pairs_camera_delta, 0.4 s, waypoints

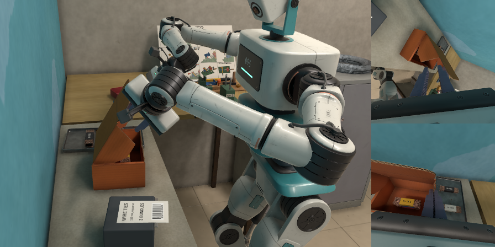R -197 -46 1130, -77 62 14, -19 -44 88, 2. L -129 -5 901, -38 25 89, -65 -76 -6, 28. Base. Camera 610, 4 -90 -43

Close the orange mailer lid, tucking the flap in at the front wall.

R: position x=+0 y=+0 z=+0 rotation rx=-0.2 ry=-0.1 rz=+0.3 grip=-1 | L: position x=-4 y=-37 z=-13 rotation rx=+29.1 ry=+1.8 rz=-15.2
